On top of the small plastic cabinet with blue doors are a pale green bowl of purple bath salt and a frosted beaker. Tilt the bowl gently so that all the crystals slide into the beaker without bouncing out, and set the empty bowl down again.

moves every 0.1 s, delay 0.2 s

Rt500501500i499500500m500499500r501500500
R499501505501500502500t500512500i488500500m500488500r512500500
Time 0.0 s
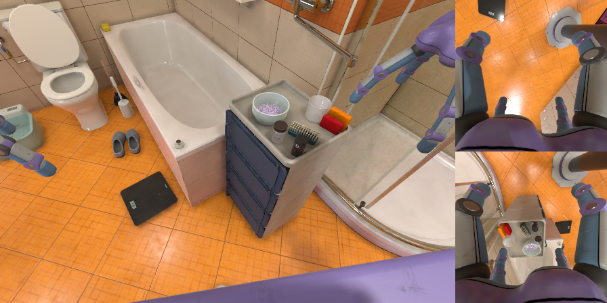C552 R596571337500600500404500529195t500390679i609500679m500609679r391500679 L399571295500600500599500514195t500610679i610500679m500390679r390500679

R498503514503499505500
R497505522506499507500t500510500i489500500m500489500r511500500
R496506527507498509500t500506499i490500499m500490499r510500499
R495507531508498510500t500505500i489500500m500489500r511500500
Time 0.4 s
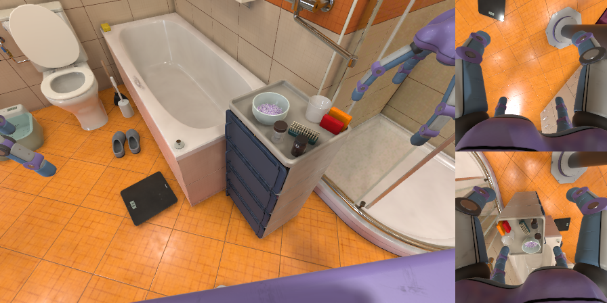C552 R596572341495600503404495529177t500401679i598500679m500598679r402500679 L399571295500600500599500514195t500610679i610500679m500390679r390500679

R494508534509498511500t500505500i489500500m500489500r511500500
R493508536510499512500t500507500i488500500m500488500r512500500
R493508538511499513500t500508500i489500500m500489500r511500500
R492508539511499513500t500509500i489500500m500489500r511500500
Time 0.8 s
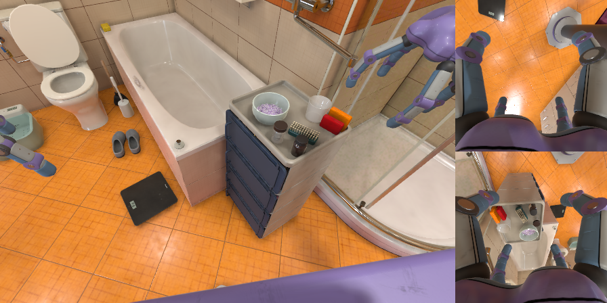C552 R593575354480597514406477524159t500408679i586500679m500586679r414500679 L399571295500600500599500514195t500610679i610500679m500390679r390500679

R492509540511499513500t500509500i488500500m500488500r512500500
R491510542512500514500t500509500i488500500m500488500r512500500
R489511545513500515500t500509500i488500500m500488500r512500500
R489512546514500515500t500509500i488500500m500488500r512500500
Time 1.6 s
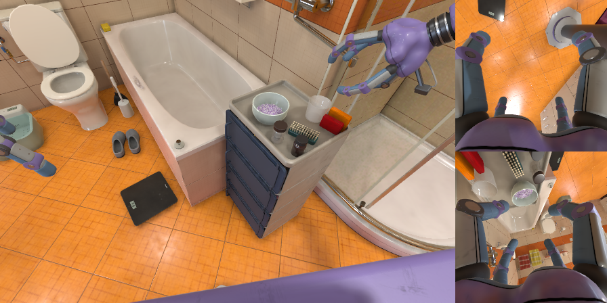C552 R583583393442568545426433506105t500432679i557500679m500557679r443500679 L399571295500600500599500514195t500610679i610500679m500390679r390500679

R487512540514504515500t500512500i487500500m500487500r513500500
R487512538514505514500t500512500i487500500m500487500r513500500
R487511536514505514500t500512500i488500500m500488500r511500500
R487511533514506514500t500512500i494500500m500494500r506500500
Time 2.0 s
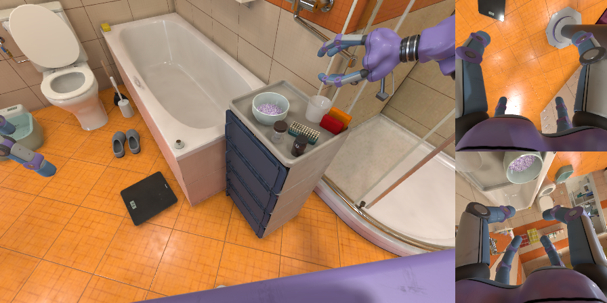C552 R578587408433547557440420496078t500445679i544500679m500544679r457500679 L399571295500600500599500514195t500610679i610500679m500390679r390500679

R487511531513507515500t500512500i496500500m500496500r504500500
R486510530513509514500t500506500i498500499m500498499r502500499
R486509529512510514500t500508497i485500494m500485494r515500494
R486509526512510514500t500505500i499500500m500499500r501500500
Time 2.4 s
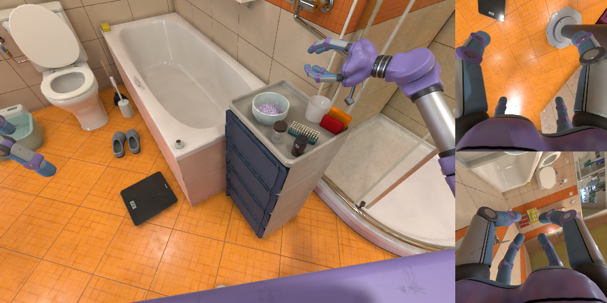C552 R572591424432518571458411483054t500461679i535500679m500535679r465500679 L399571295500600500599500514195t500610679i610500679m500390679r390500679

R486510525511511514500t500509496i488500495m500488495r512500495
R486510524510513513500t500515494i482500491m500482491r518500491
R486509523508514513500t500499501i505500502m500505502r495500502
R486507522507514513500i512500505m500512505r488500505
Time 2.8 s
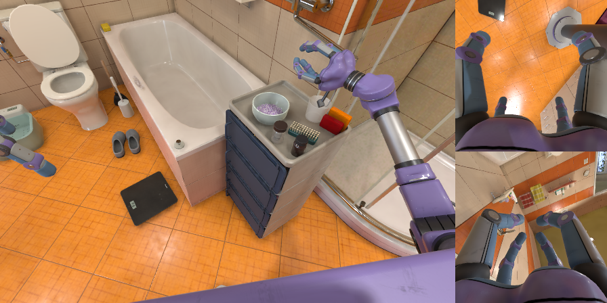C552 R567594434440496580472408474037t500469677i526500676m500526676r474500676 L399571295500600500599500514195t500610679i610500679m500390679r390500679

R486506522506515513500
R486506521504517512500
R485506520502517511500
R485507518500517511500
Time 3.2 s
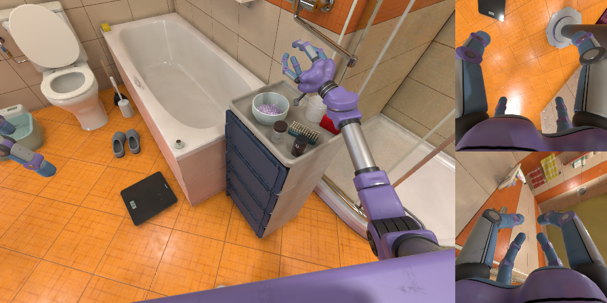C552 R562597444460479589483406470046t500466679i532500678m500532679r468500679 L399571295500600500599500514195t500610679i610500679m500390679r390500679

R486507517498518511500
R486507515497517510500
R486508513495516509500
R486508512493515508500
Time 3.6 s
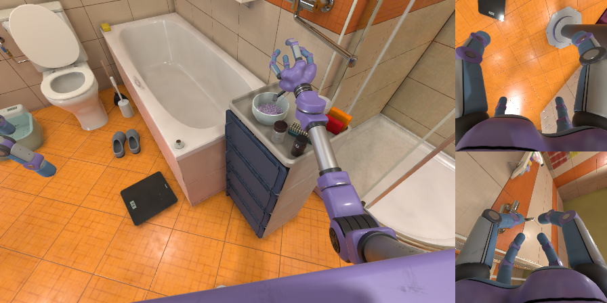C552 R557599452487475596491404474048t500466679i534500679m500533679r466500679 L399571295500600500599500514195t500610679i610500679m500390679r390500679

R485510510490515507500
R484508508489515507500
R484508506487514507500
R484506505486513507500
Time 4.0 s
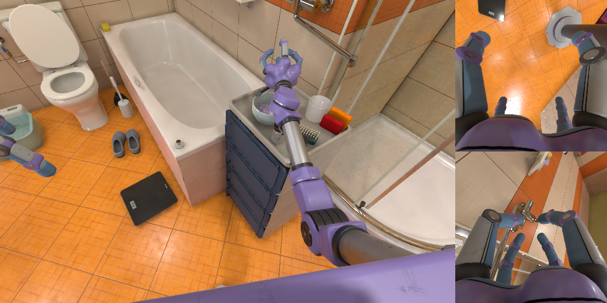C552 R552603456510486598497401486048t500466679i534500679m500534679r466500679 L399571295500600500599500514195t500610679i610500679m500390679r390500679

R485505503484512507500
R485505500483510506500
R485504497482509505500
R486504495482508505500
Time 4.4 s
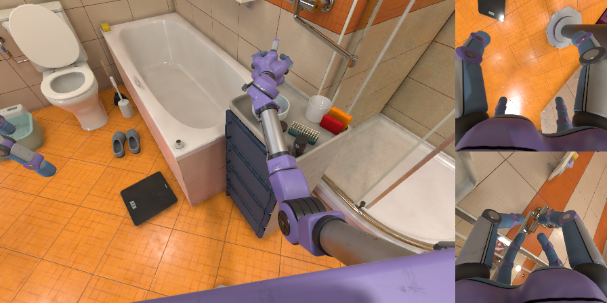C552 R545607458529511595507401509048t500466679i534500679m500534679r466500679 L399571295500600500599500514195t500610679i610500679m500390679r390500679

R486503493482507505500
R487504490481505504500
R487503488480504504500
R488504486480504504500
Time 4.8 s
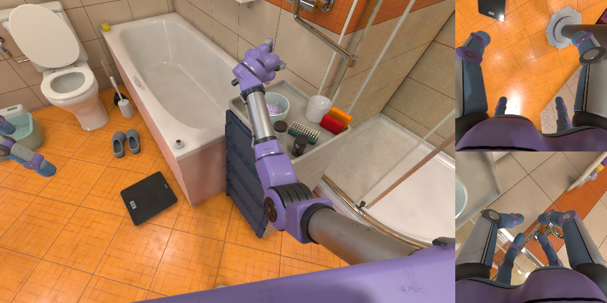C552 R540610455536534587515406530048t500466679i534500679m500534679r466500679 L399571295500600500599500514195t500610679i610500679m500390679r390500679

R487505484480503503500
R488506482480503503500
R489506480480502503500
R489509477480501502500
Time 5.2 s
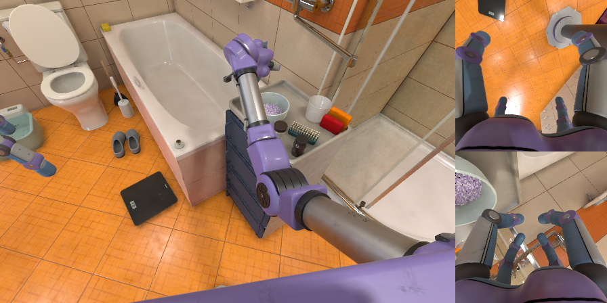C552 R534613448537558572521419555048t500466679i534500679m500534679r466500679 L399571295500600500599500514195t500610679i610500679m500390679r390500679

R489512475480501502500
R489516473480501501500
R491519472480501501500
R493522472480500501500
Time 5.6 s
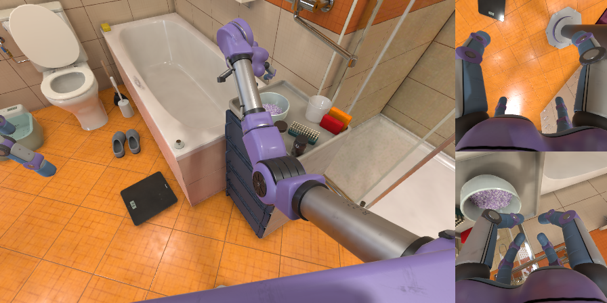C552 R529617438536577552524438575048t500466679i534500679m500534679r466500679 L399571295500600500599500514195t500610679i610500679m500390679r390500679

R496525474481500500500
R498526476483500500500
R500525479486501500500
R501519484490501500500
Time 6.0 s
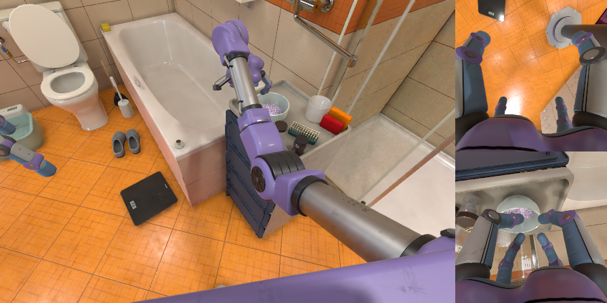C552 R526627425536588530523460589048t500466679i534500679m500534679r466500679 L399571295500600500599500514195t500610679i610500679m500390679r390500679

R501511492
R501503498498500500500
hold
hold
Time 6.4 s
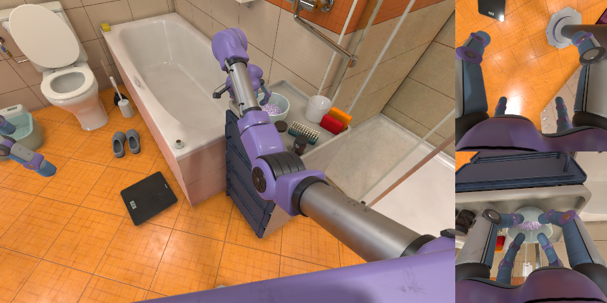C552 R526634419536591520524471593048t500466679i534500679m500534679r466500679 L399571295500600500599500514195t500610679i610500679m500390679r390500679

R504509498500498500500
R508517497500496500500
R510523498
R507523502t500501500
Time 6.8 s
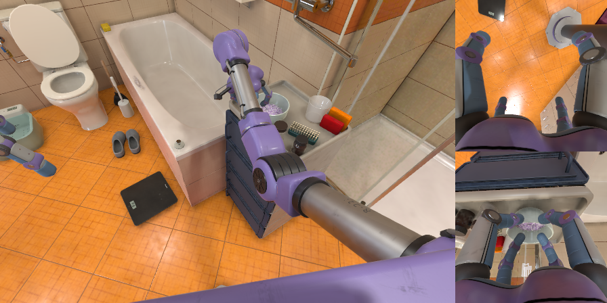C552 R527636419536591520522471593048t500466679i534500679m500534679r466500679 L399571295500600500599500514195t500610679i610500679m500390679r390500679

R505521503500499500500t500506497i491500496m500491496r509500496
R504518502t500504500i495500500m500495500r505500500
R504515502t500504501
R503513502i499500502m500499502r501500502
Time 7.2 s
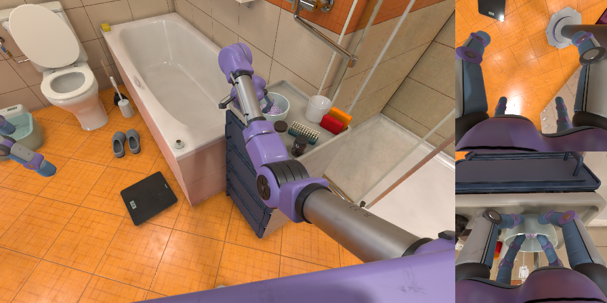C552 R530645419535591520520472594041t500469677i530500677m500530677r470500677 L399571295500600500599500514195t500610679i610500679m500390679r390500679

R502510502t500504501i496500501m500496501r504500501
R502508501t500504498i495500498m500495498r505500498
R501505501t500514493i480500490m500480490r520500490
R501503500t500504499i495500498m500495498r505500498
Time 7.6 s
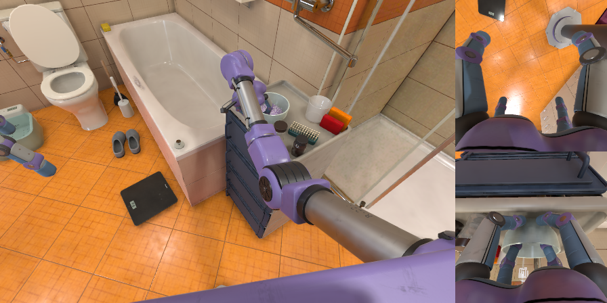C552 R531650420535591520520472594035t500473679i527500679m500527679r473500679 L399571295500600500599500514195t500610679i610500679m500390679r390500679

Rt500512494i482500491m500482491r518500491
Rt500516491i477500486m500479487r521500487
hold
Ri479502486m501482488
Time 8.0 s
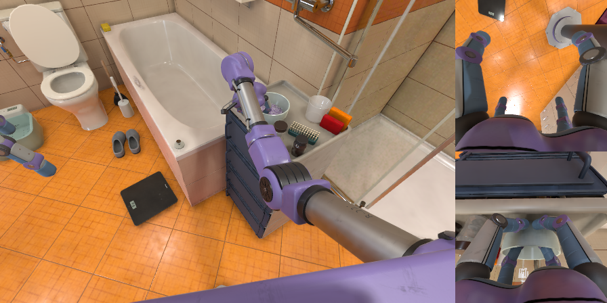C552 R532651420535591520520472594012t500482675i515499674m499514673r487500673 L399571295500600500599500514195t500610679i610500679m500390679r390500679

R500499500
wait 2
Rm502482489
Rr518499488
hold
Ri480503487
hold
Rr519499488
hold
Rm503483488
hold
R500499500i480504486
hold
Rr519498487
hold
R501497501
R502486502501501501500
R504475505503503503500t500514491i478504484m503481486r521498485
R507471510505505507500t500517490i474504481m503477483r524498482
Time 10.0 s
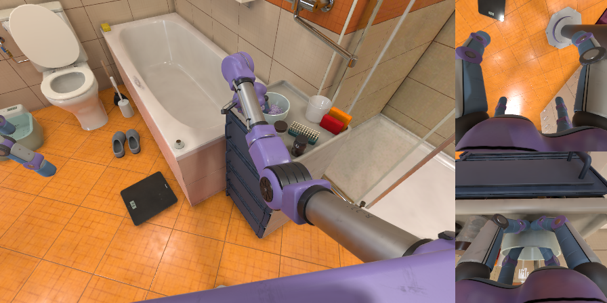C552 R532651420535592520520472594008t500484674i514498673m499512673r488500673 L399571295500600500599500514195t500610679i610500679m500390679r390500679

R511472515507507510500t500519487i471505477m503474479r528498478
R514473517509508512500t500521486i469505476m503472478r530498476
R515475516509509513500
R516477516509509513500m504472478r529497476
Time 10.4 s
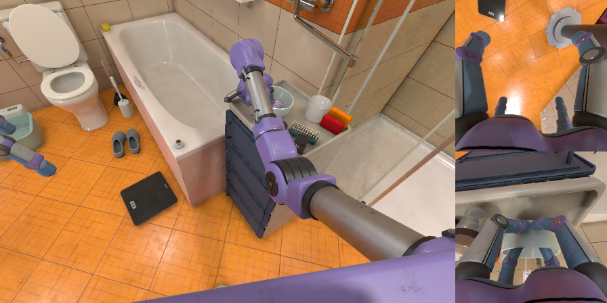C552 R534642424526594524529469590008t500484674i513498673m499512673r488500673 L399571295500600500599500514195t500610679i610500679m500390679r390500679

R516479516510508512500
R516478515510508511500
R517477513510508511500
R518476512510508511500
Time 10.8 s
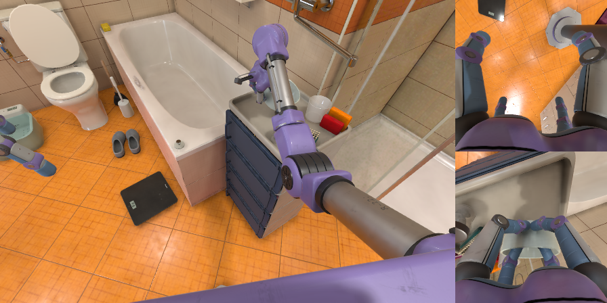C552 R541633432510594533547466581007t500485674i513498673m499512672r488500672 L399571295500600500599500514195t500610679i610500679m500390679r390500679

R519477511510508510500
R519476510511508510500
R521476509511507509500
R522477507511507509500
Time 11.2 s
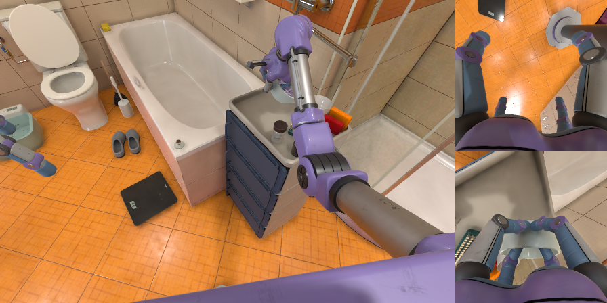C552 R547624438498589545563466570007t500485674i513498673m498512672r488500672 L399571295500600500599500514195t500610679i610500679m500390679r390500679

R523479506511507508500i470506476m505472478
R524482503512507508500
R525485501512506507500
R525489497512505507500
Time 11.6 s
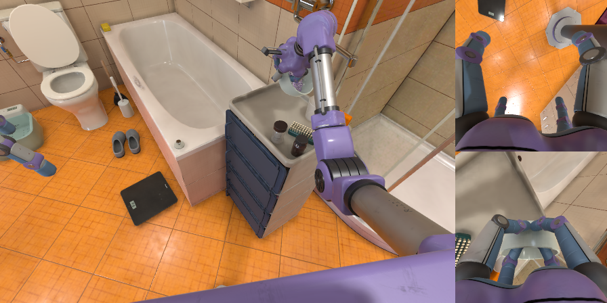C552 R558614442490579560576467556007t500485674i512499673m498512673r488500672 L399571295500600500599500514195t500610679i610500679m500390679r390500679

R524492495512505507500
R521495493511504506500i472506477m506472477r529496476
R517496492511503506500
R512498491509501505500
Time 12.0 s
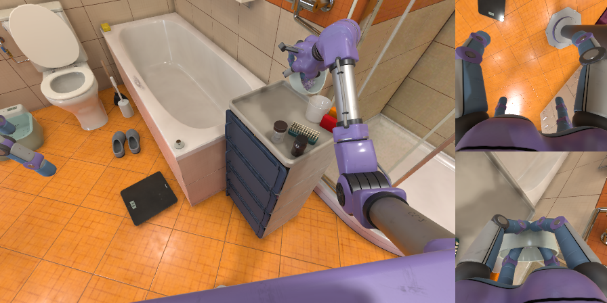C552 R567610442487569572584469545007t500485674i511499673m498512673r488500672 L399571295500600500599500514195t500610679i610500679m500390679r390500679

R509498492508500504500
R505498493507500502500
R503498494505500502500t499519486i473506478m508471477
R502498495504500501500
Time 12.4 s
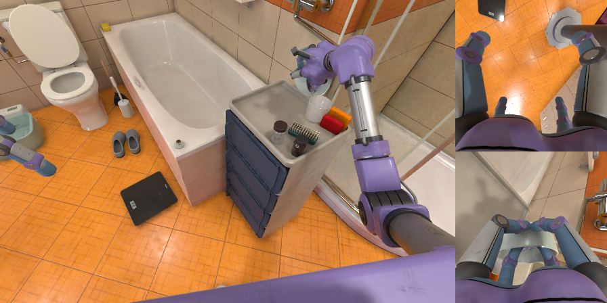C552 R572609439483557580587471539007t500485674i511499672m497512673r488500672 L399571295500600500599500514195t500610679i610500679m500390679r390500679

R502498496503500501500
R501499497502500499500
hold
Rt499519487r530497476
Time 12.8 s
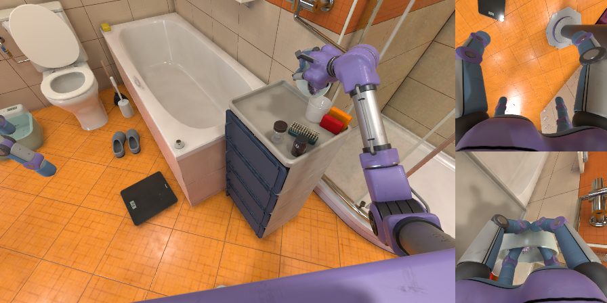C552 R573609437481552583589473537007t500485674i511499672m498512673r488500672 L399571295500600500599500514195t500610679i610500679m500390679r390500679

R500498499501500498500
hold
Rt499519487m509471477
Rt499519487
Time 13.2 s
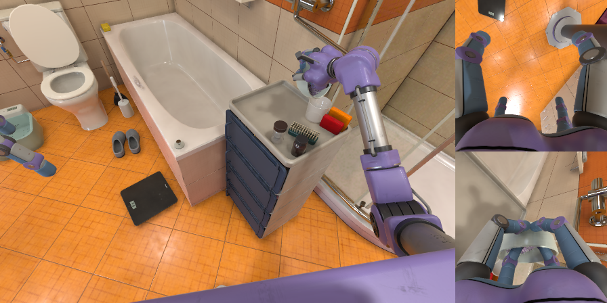C552 R573609437482552584588472537007t500485674i511499672m498512673r488500672 L399571295500600500599500514195t500610679i610500679m500390679r390500679

Rt499519487i473506479
Rt499519487
Rt499519487
Rt499519487m509471476
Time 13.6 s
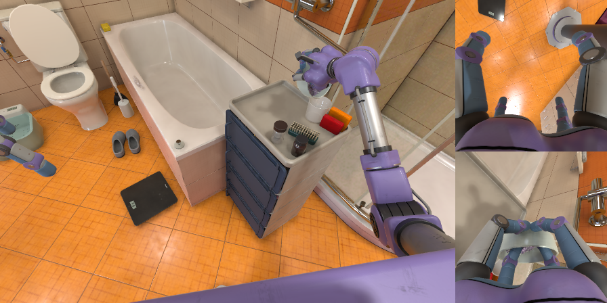C552 R573609437482552584588471537007t500485674i511499673m498512673r488500672 L399571295500600500599500514195t500610679i610500679m500390679r390500679

Rt498519487
Rt498519487
Rt498519487m510471476
Rt498519487r530496475
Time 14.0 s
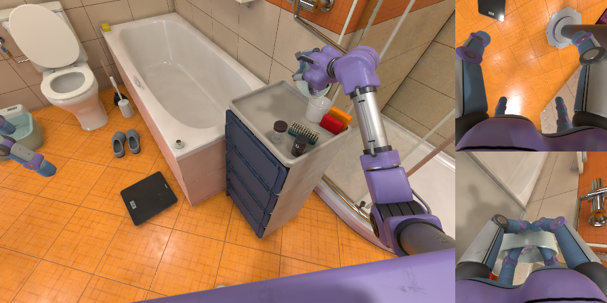C552 R573609437482552584588471537007t500485674i511499673m498512673r488500672 L399571295500600500599500514195t500610679i610500679m500390679r390500679

Rt498519487
Rt498519487
Rt498519487
Rt498519487
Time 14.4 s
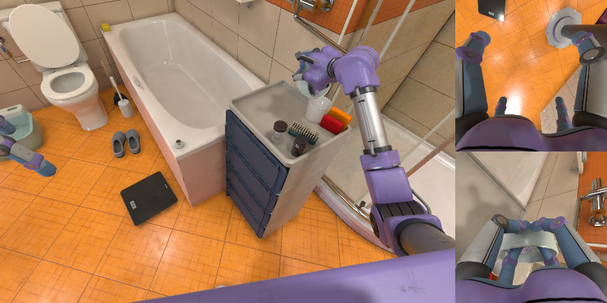C552 R573609437482552584588471537007t500485674i511499673m498512673r488500672 L399571295500600500599500514195t500610679i610500679m500390679r390500679

R501497499502500499500t498519487
R502497498504500500500t498519487m511471476
R503497497505499501500t498519487
R503497497505499501500t498519487
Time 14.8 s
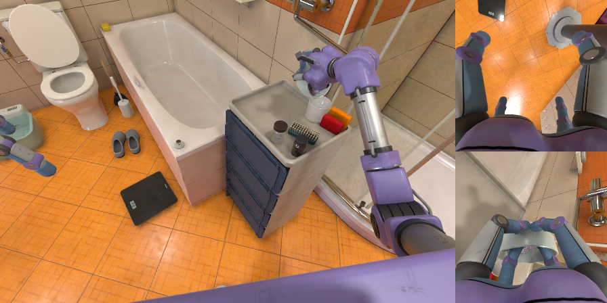C552 R574609437481550585589471536007t500485674i511499673m498512673r488500672 L399571295500600500599500514195t500610679i610500679m500390679r390500679

R502496497505500501500t498519487
R502497497505500501500t498519487
R503498497505500502500t498519487
R503497497505500502500t498519487
